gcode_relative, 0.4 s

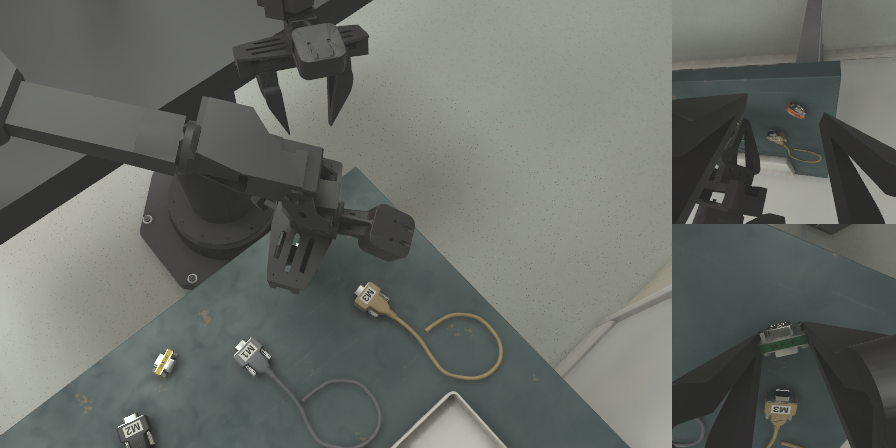R 462 -93 843, -2 1 -100, -56 83 2, 30. L 351 8 895, 44 -24 -87, 41 91 -4, 52. Camera 654 -240 1501, -27 28 -92, 65 76 4

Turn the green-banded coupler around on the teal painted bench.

T1 G91 G1 X-15.6 Y9.5 Z-5.5 A-0.5 B0.3 C-30.0 S25.4
T2 G91 G1 X-0.1 Y0.1 Z-0.3
